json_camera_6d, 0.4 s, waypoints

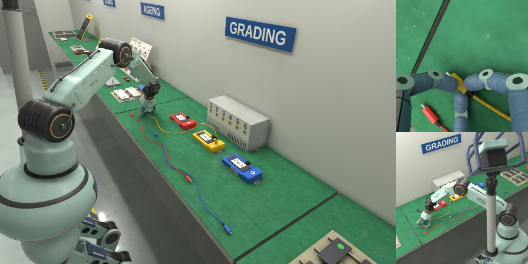R -323 -119 1540, -31 54 78, 49 80 -35, 12, tips 0 -15 130, 12 5 132, -13 6 132. Base. Camera 686, 2 -86 -50
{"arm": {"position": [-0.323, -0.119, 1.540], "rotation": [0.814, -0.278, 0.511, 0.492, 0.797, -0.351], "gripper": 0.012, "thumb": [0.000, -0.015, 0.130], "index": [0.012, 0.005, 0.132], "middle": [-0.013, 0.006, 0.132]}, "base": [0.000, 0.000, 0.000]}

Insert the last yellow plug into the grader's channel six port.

{"arm": {"position": [-0.323, -0.131, 1.532], "rotation": [0.813, -0.277, 0.512, 0.493, 0.795, -0.354], "gripper": 0.000, "thumb": [0.000, -0.013, 0.130], "index": [0.006, 0.004, 0.129], "middle": [-0.008, 0.004, 0.129]}, "base": [0.000, 0.000, 0.000]}
